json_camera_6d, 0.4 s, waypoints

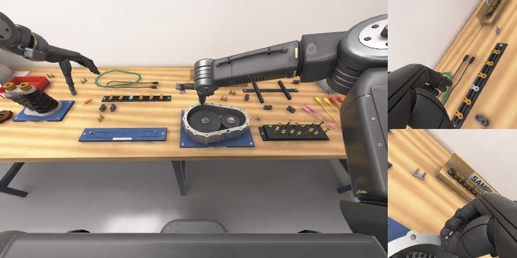R 33 -113 578, 0 59 81, 12 -80 59, 0, tips 12 34 104, 20 45 105, 4 48 105, -9 36 47, -18 35 43. L -358 -163 471, 0 61 80, -39 73 -56, 81, tips 13 10 103, 18 -89 104, 3 -90 105, -11 -90 102, -24 -88 86. Base. Head 0 53. Camera 1350, 0 -60 -80
{"right": {"position": [0.033, -0.113, 0.578], "rotation": [-0.992, -0.100, 0.072, 0.123, -0.800, 0.588], "gripper": 0.000, "thumb": [0.012, 0.034, 0.104], "index": [0.020, 0.045, 0.105], "middle": [0.004, 0.048, 0.105], "ring": [-0.009, 0.036, 0.047], "little": [-0.018, 0.035, 0.043]}, "left": {"position": [-0.358, -0.163, 0.471], "rotation": [0.920, 0.310, -0.239, -0.392, 0.733, -0.556], "gripper": 0.081, "thumb": [0.013, 0.010, 0.103], "index": [0.018, -0.089, 0.104], "middle": [0.003, -0.090, 0.105], "ring": [-0.011, -0.090, 0.102], "little": [-0.024, -0.088, 0.086]}, "base": [0.000, 0.000, 0.000], "head": [0.002, 0.921]}

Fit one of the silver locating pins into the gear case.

{"right": {"position": [0.033, -0.113, 0.578], "rotation": [-0.992, -0.100, 0.072, 0.124, -0.799, 0.588], "gripper": 0.006, "thumb": [0.012, 0.031, 0.104], "index": [0.021, 0.049, 0.105], "middle": [0.004, 0.050, 0.105], "ring": [-0.009, 0.035, 0.047], "little": [-0.018, 0.034, 0.043]}, "left": {"position": [-0.358, -0.163, 0.471], "rotation": [0.920, 0.310, -0.239, -0.392, 0.733, -0.557], "gripper": 0.081, "thumb": [0.013, 0.010, 0.103], "index": [0.018, -0.089, 0.104], "middle": [0.003, -0.090, 0.105], "ring": [-0.011, -0.090, 0.102], "little": [-0.024, -0.088, 0.086]}, "base": [0.000, 0.000, 0.000], "head": [0.001, 0.921]}
